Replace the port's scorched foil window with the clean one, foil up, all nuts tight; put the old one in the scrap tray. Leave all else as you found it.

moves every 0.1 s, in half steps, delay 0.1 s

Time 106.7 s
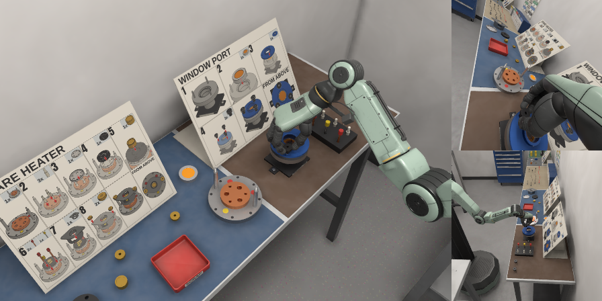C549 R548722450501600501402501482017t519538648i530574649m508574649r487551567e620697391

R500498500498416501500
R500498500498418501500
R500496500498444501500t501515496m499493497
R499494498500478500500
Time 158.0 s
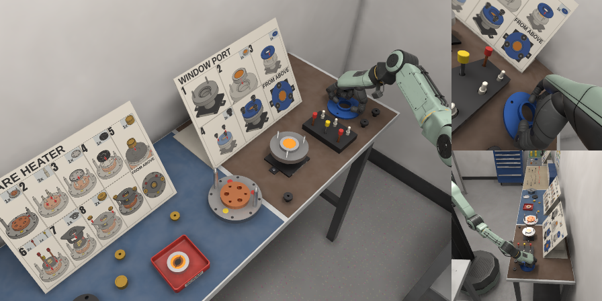C549 R604748516500600500424500565027t522524629i522589630m508553581r486550572e642682416

R500456500
R500432500t500514496i502486496m500501498r500501499
R498412496500500500500
R486406484500496500500
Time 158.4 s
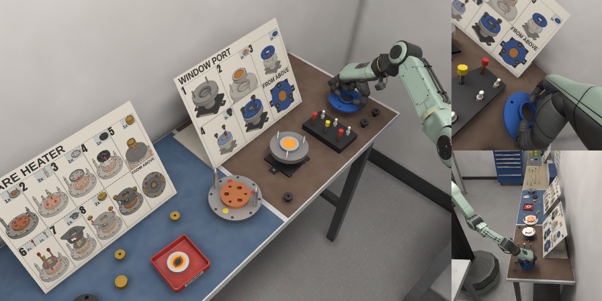C549 R604738516500600500424500565028t522524629i522588630m508554580r486550571e642683415

R471416469500490500500t501515495i502485495m500500499r500500498
R449446448498486501500
R430478430497484499500t502517495i503483495m500500498r500501498
R424494422497484499500
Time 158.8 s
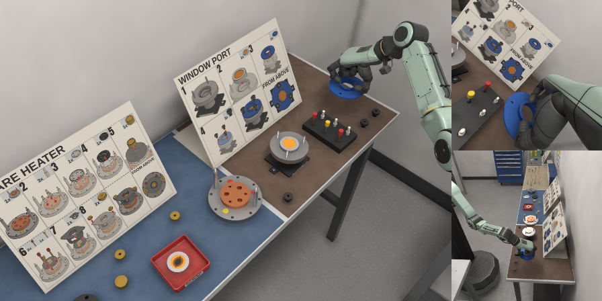C549 R598721510500600501420499560028t522524629i522588630m508554578r486551569e640685413

R423498420498486501500
R423500420498486501500
R423502420498484501500
R424500422498484501500
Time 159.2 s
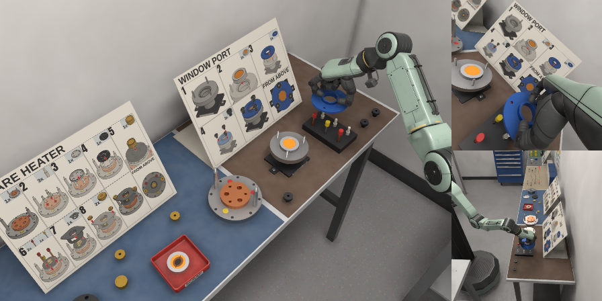C549 R582720493500600500414500551028t522524630i523588631m508554576r486552568e633692404

R424500422498484501500
R424500422500484500500
R427500423500486500500
R430502426498486501500
